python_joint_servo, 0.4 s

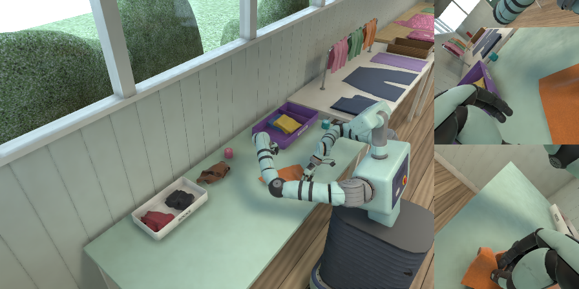R joints 78 39 -65 127 78 -74 49, 370 55 51, 1 5 -100, 26 96 5, 1, tips 17 35 103, 18 50 105, 4 47 104. L joints 83 43 -44 76 131 -93 -17, 586 62 138, 0 -8 -100, 2 100 -8, 42, tips 12 -13 104, 18 -67 106, 3 -67 105. Torso joints 158. Base. Camera -122 1302 1267, 54 -60 -59, -76 -64 -5
right.servo_j([1.360, 0.684, -1.136, 2.212, 1.368, -1.289, 0.852])
right.gripper.move(0.001)
right.move_thumb(0.017, 0.035, 0.103)
right.move_index(0.018, 0.050, 0.105)
right.move_middle(0.004, 0.047, 0.104)
left.servo_j([1.455, 0.743, -0.769, 1.323, 2.280, -1.626, -0.302])
left.gripper.move(0.042)
left.move_thumb(0.012, -0.013, 0.104)
left.move_index(0.018, -0.067, 0.106)
left.move_middle(0.003, -0.067, 0.105)
torso.move(0.158)
base.move(0.000, 0.000, 0.000)

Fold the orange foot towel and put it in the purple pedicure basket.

right.servo_j([1.359, 0.685, -1.135, 2.212, 1.368, -1.289, 0.850])
right.gripper.move(0.000)
right.move_thumb(0.015, 0.047, 0.098)
right.move_index(0.017, 0.040, 0.101)
right.move_middle(0.004, 0.045, 0.103)
left.servo_j([1.464, 0.643, -0.803, 1.333, 2.283, -1.648, -0.337])
left.gripper.move(0.041)
left.move_thumb(0.013, -0.013, 0.104)
left.move_index(0.018, -0.066, 0.105)
left.move_middle(0.003, -0.066, 0.105)
